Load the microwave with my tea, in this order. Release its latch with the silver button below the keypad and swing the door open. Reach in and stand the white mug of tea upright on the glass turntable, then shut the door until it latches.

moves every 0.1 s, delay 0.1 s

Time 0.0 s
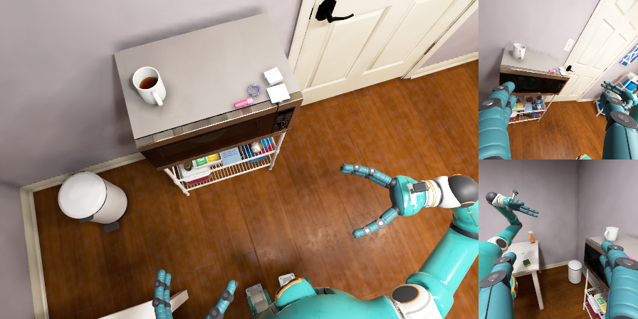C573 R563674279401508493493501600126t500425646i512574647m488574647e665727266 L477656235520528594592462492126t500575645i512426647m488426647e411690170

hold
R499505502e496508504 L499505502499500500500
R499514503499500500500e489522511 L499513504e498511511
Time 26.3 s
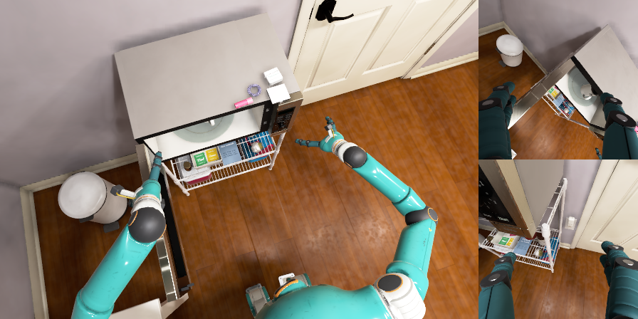C573 R572782364463566565583492555126t500425646i512574647m488574647e648757277 L433704296474576559545456578126t500575646i512426647m488426647e414690202

L489524487504500490500
L494517492503500493500
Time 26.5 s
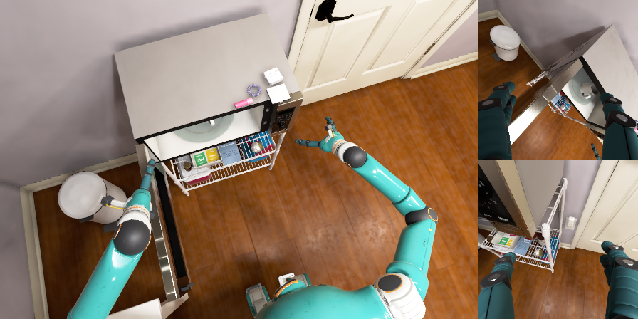C573 R572782364463566565583492555126t500425646i512574647m488574647e648757277 L429709292480576562541449575126t500575646i512426647m488426647e412692192

L497508496
L500502499500500499500
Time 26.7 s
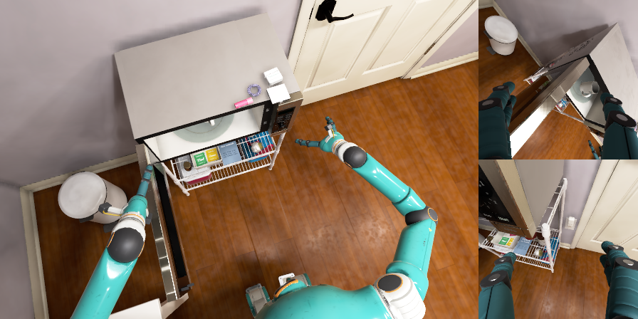C573 R572782364463566565583492555126t500425646i512574647m488574647e648757277 L427713290484575564538445574126t500575646i512426647m488426647e412692186

hold
hold
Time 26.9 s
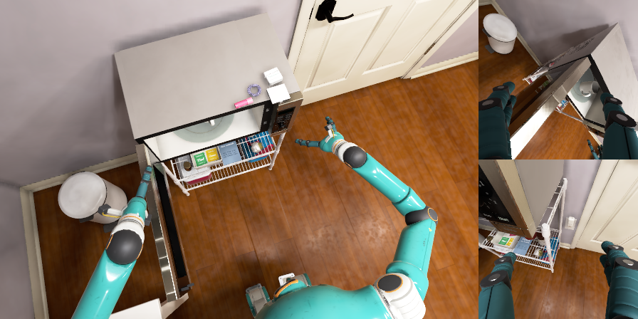C573 R572782364463566565583492555126t500425646i512574647m488574647e648757277 L427714290485575565538444574126t500575646i512426647m488426647e412692186

hold
L509502505502499495500
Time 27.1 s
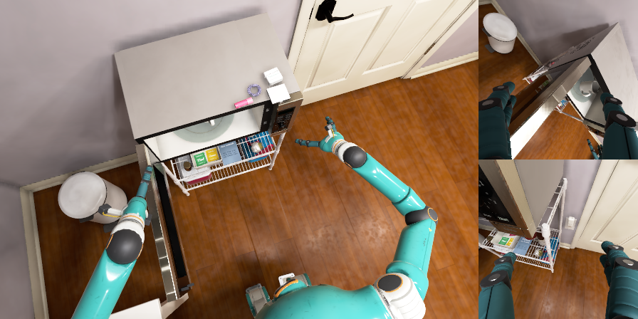C573 R572782364463566565583492555126t500425646i512574647m488574647e648757277 L427714290485575564538444574126t500575646i512426647m488426647e412692186

L520503510503498491500
L526503512503497490500
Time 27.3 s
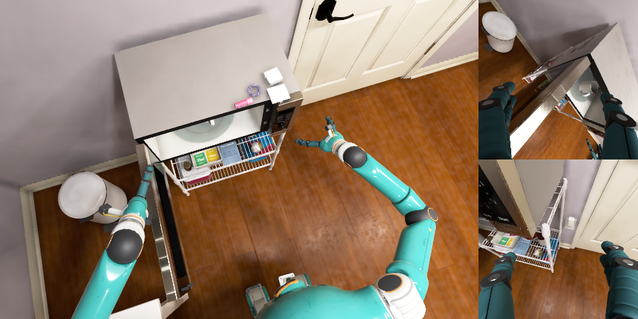C573 R572782364463566565583492555126t500425646i512574647m488574647e648757277 L429714291487575565535442573126t500575646i512426647m488426647e412692186

L527501513502496491500
L529501514502495492500m500503501e502499521
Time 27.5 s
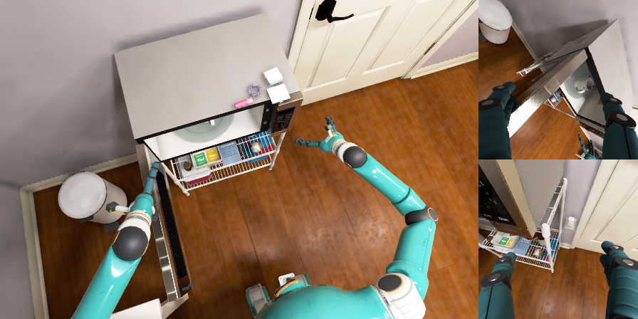C573 R572782364463566565583492555126t500425646i512574647m488574647e648757277 L434715293490574567530438573126t500575646i512426647m488423646e412693189

L526499516502495493500
L525498517502495493500m500501500
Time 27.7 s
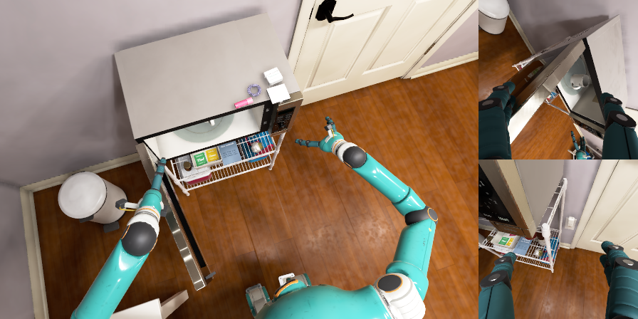C573 R572782364463566565583492555126t500425646i512574647m488574647e648757277 L440715297493574567523436573126t500575646i512426647m488425647e412693194

L523498518502495494500
L522499520501496495500
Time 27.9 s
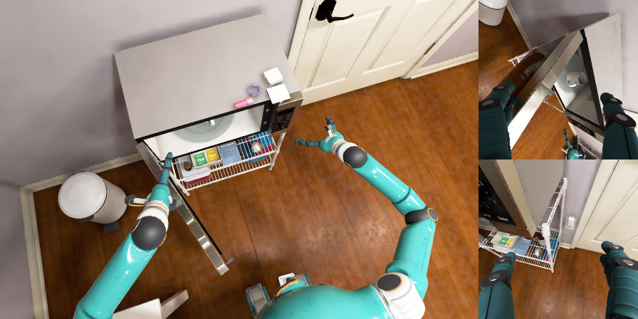C573 R572781364463566565583492555126t500425646i512574647m488574647e648757278 L446714300494573568517433573126t500575646i512426647m488426647e413693199

L522499521501496495500
L522499522502495496500
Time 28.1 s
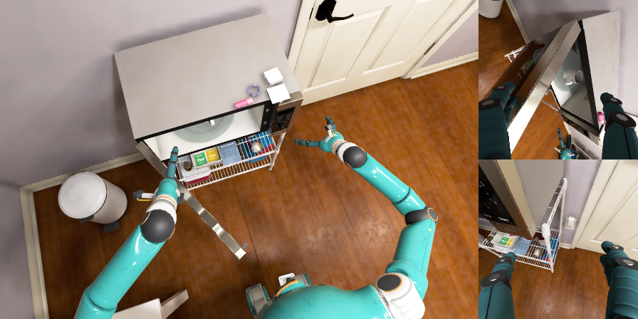C573 R572781364463566565583492555126t500425646i512574647m488574647e648757278 L451714305495573568512432573126t500575646i512426647m488426647e414693206

L521499522502495496500
L520499523501495496500
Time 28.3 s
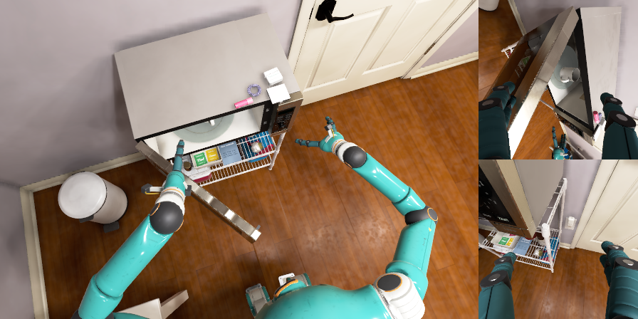C573 R572782364463566565583492555126t500425646i512574647m488574647e648757278 L456714310495572569507431572126t500575646i512426647m488426646e416693212

L518500524501495497500
L518500524501496497500
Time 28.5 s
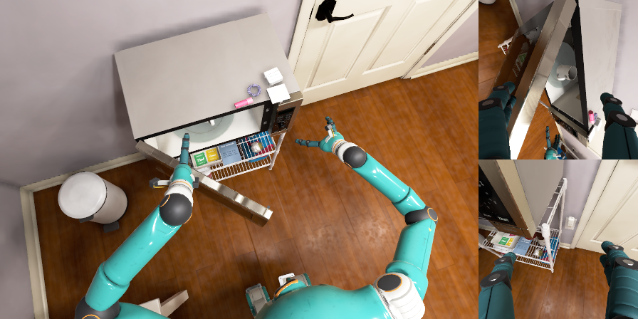C573 R572782364463566565583492555126t500425646i512574647m488574647e648757278 L461714316495572569501431572126t500575646i512426647m488426647e420694222

L518500524501496497500e515497525
L517500525501495498500
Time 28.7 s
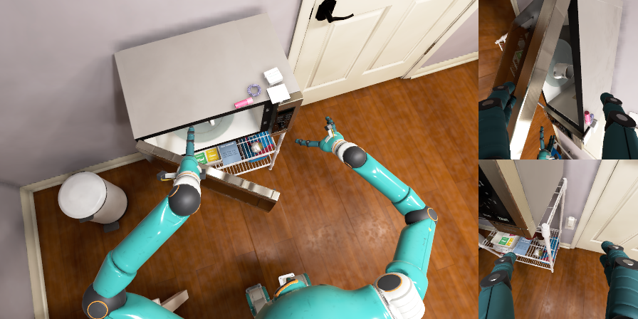C573 R572782364463566565583492555126t500425646i512574647m488574647e648757278 L464714320494572570498430572126t500575646i512426647m488426647e421694225

L517500526502495498500
L516501526502496498500
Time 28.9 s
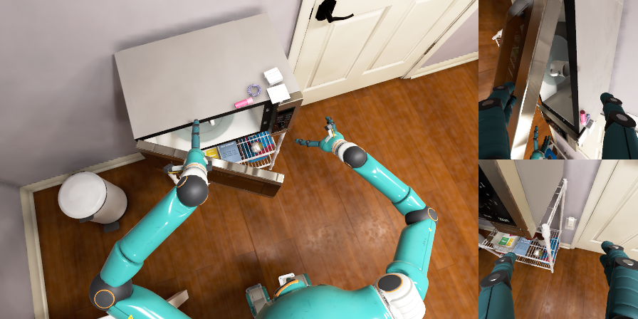C573 R572781364463566565583492555126t500425646i512574647m488574647e648757277 L468714326493571570494430571126t500575646i512426647m488426647e425693231

L515499526502496498500
L513499525501495498500
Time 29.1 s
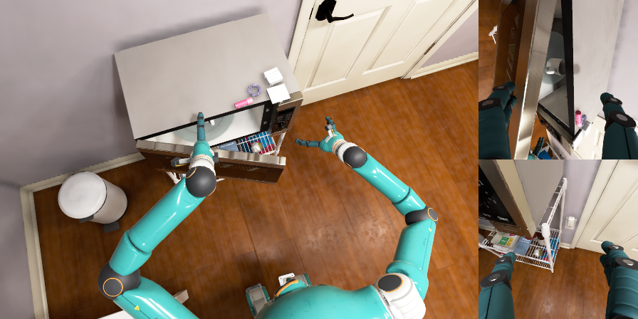C573 R572782364463566565583492555126t500425646i512574647m488574647e648757277 L471714331492571570491429570126t500575646i512426647m488426647e429693236

L512500525501496499500
L511500524502496499500
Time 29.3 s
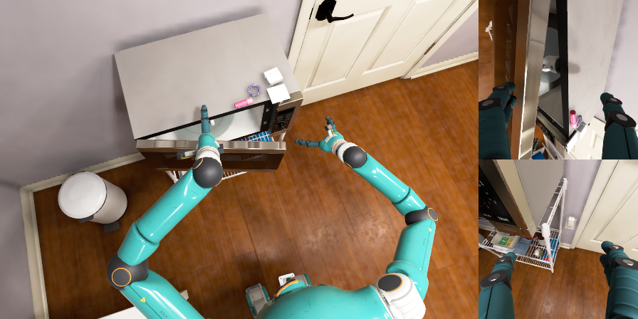C573 R572782364463566565583492555126t500425646i512574647m488574647e648757277 L474714337490570570487429569126t500575646i512426647m488426647e433693241

L510500522502496499500
L509500520502497499500
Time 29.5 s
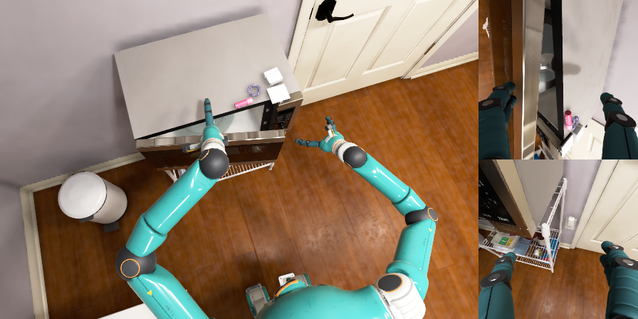C573 R572782364463566565583492555126t500425646i512574647m488574647e648757277 L476714342489570571485429568126t500575646i512426647m488426647e438693246

L508500519502497500500
L508500517502497500500
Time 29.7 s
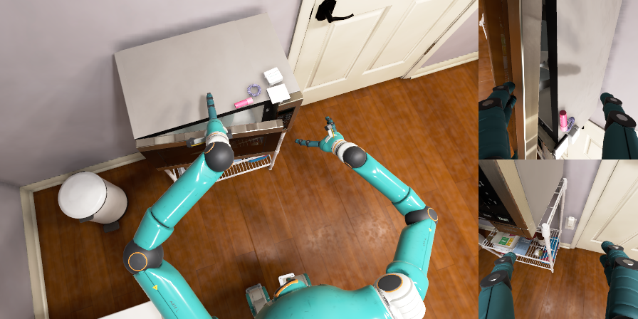C573 R572782364463566565583492555126t500425646i512574647m488574647e648757277 L478714347488569571482428567126t500575646i512426647m488426647e442694249

L508499516501497500500
L507499514501498499500
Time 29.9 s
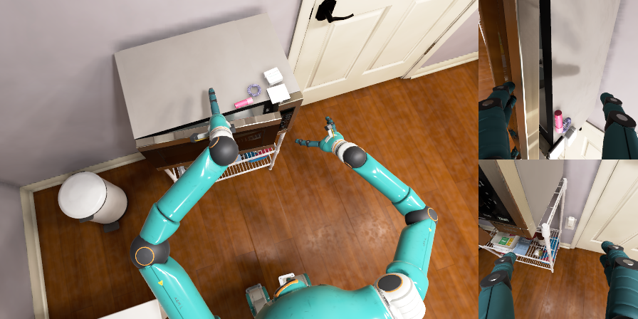C573 R572782364463566565583492555126t500425646i512574647m488574647e648757277 L480714351486568572481427566126t500575646i512426647m488426647e445694251

L507500513501498499500
L505500513501498500500
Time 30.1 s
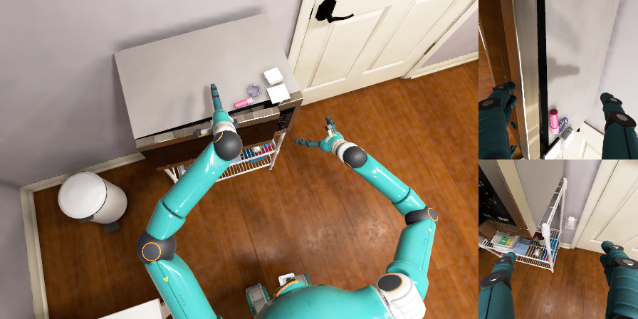C573 R572782364463566565583492555126t500425646i512574647m488574647e648757277 L481714354485568572479427565126t500575646i512426647m488426647e449694254

L505500512501498500500
L505500512501498500500
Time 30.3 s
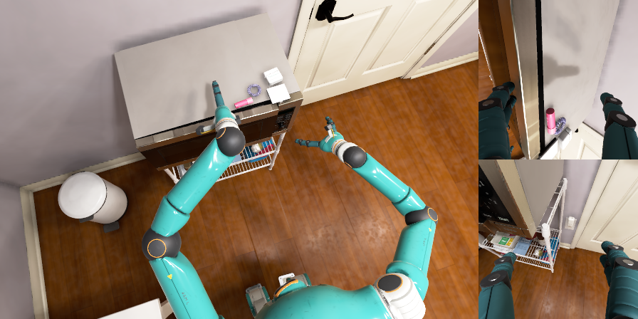C573 R572782364463566565583492555126t500425646i512574647m488574647e648757277 L483714357484568572478427565126t500575646i512425646m488425646e452694256

L505500512501498500500
L503500508i500503501
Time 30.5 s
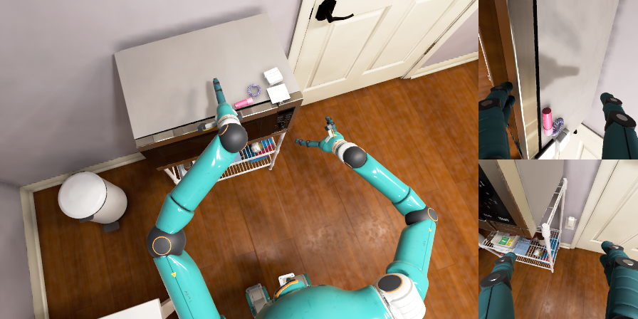C573 R572781364463566565583492555126t500425646i512574647m488574647e648757277 L483714359483568571477427564126t500575646i512424646m488424646e455694257

L502499502i500506503m500505502
L505496489499500499500i500508503m500507503
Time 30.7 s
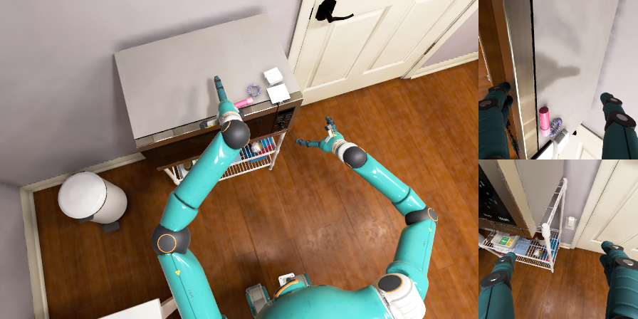C573 R572781364463566565583492555126t500425646i512574647m488574647e648757277 L484714360482568571477427564126t500575646i512421644m488422645e457694258

L509492474497501499500i500509504m500507503
L510486464494502499500i500503501m500502501
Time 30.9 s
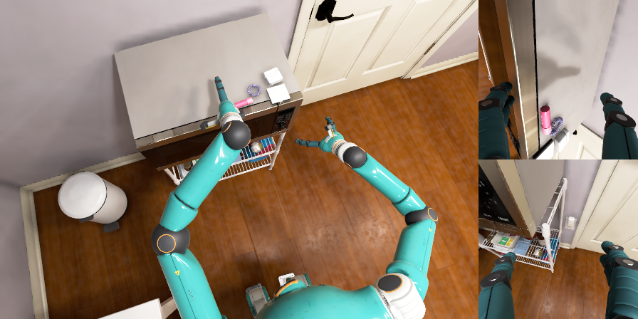C573 R572782364463566565583492555126t500425646i512574647m488574647e648757277 L485713359483569570476428565126t500575646i512425646m488425646e456693257

L509483461493502499500i500499500m500499500
L508483467493501499500
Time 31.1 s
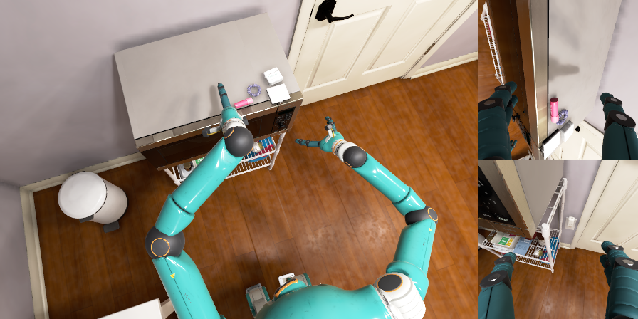C573 R572782364463566565583492555126t500425646i512574647m488574647e648757277 L488710351484572568477431568126t500575646i512429648m488428647e453691255

L506485476494501500500i500498499
L503491487
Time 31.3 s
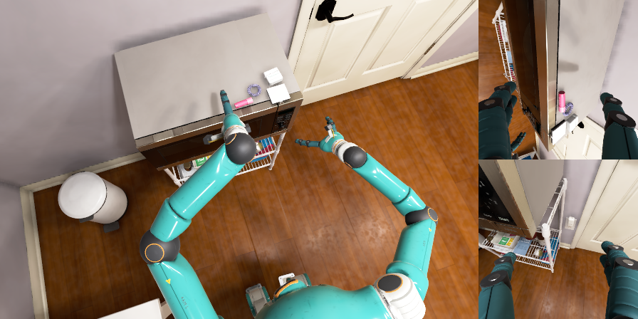C573 R572781364463566565583492555126t500425646i512574647m488574647e648757277 L490706343486575565477434571126t500575646i512427647m488426647e452688253

hold
L500500499
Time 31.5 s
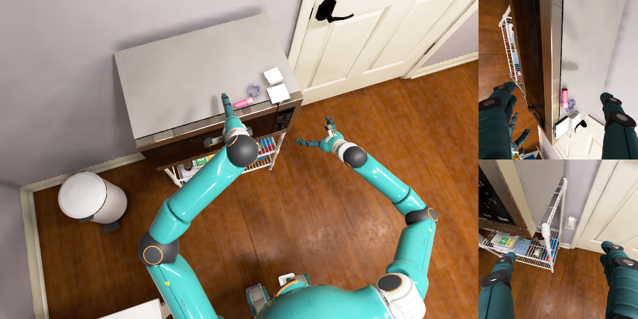C573 R572782364463566565583492555126t500425646i512574647m488574647e648757277 L490704340486576563478436573126t500575646i512427647m488426647e451686252

hold
hold
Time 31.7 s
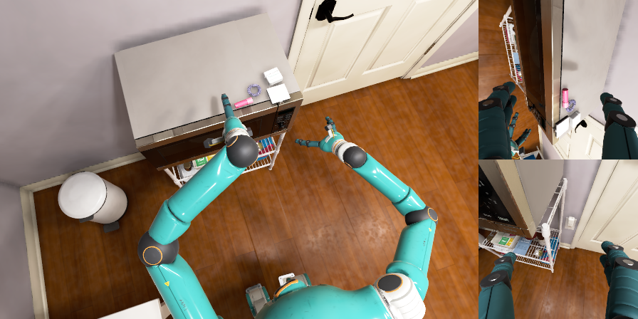C573 R572782364463566565583492555126t500425646i512574647m488574647e648757277 L490704340486577563478436573126t500575646i512426647m488426647e451686252

hold
hold
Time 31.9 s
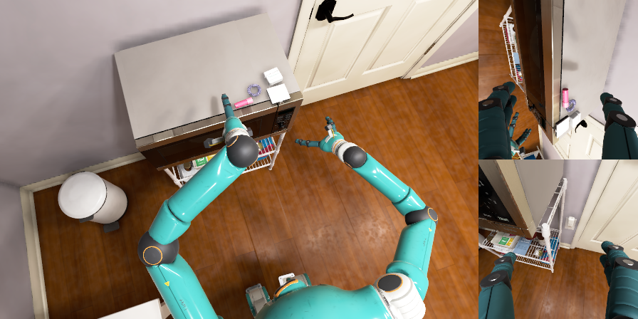C573 R572782364463566565583492555126t500425646i512574647m488574647e648757277 L490704340486577563478436574126t500575646i512426647m488426647e451686252

hold
hold
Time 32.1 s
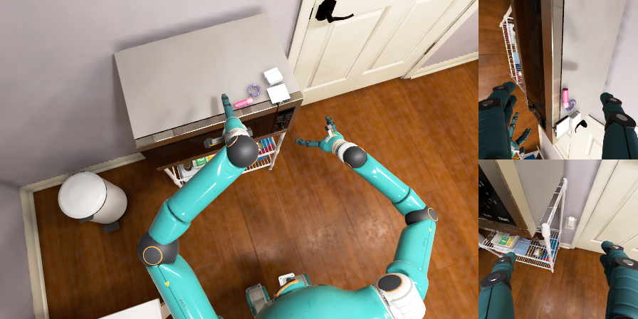C573 R572782364463566565583492555126t500425646i512574647m488574647e648757277 L490704340486577563478436574126t500575646i512426647m488426647e451686252

hold
hold
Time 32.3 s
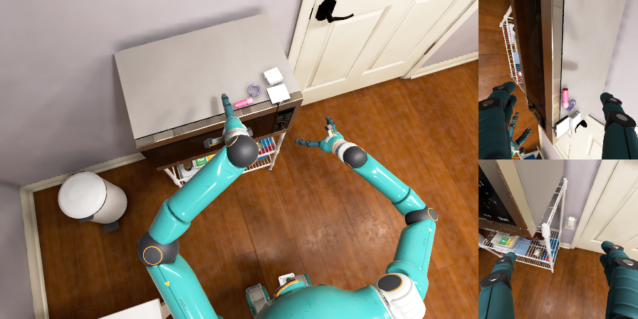C573 R572782364463566565583492555126t500425646i512574647m488574647e648757277 L490704340486577563478436574126t500575646i512426647m488426647e451686252

hold
hold
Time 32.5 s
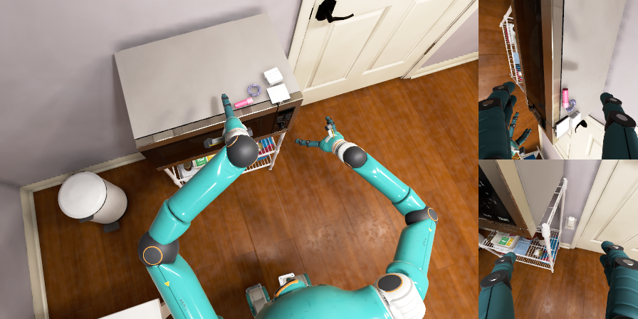C573 R572782364463566565583492555126t500425646i512574647m488574647e648757277 L490704340486577563478436574126t500575646i512426647m488426647e451686252

hold
hold
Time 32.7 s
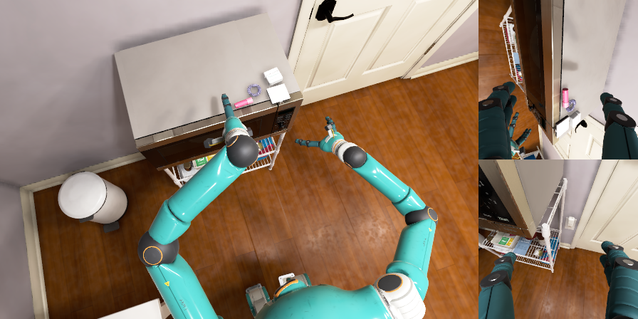C573 R572782364463566565583492555126t500425646i512574647m488574647e648757277 L490704340486577563478436574126t500575646i512426647m488426647e451686252

hold
hold
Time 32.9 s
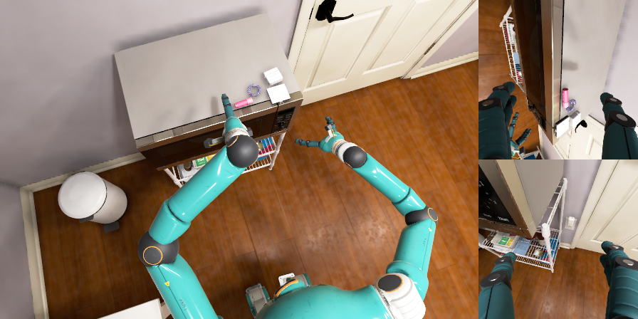C573 R572782364463566565583492555126t500425646i512574647m488574647e648757277 L490704340486577563478436574126t500575646i512426647m488426647e451686252

done
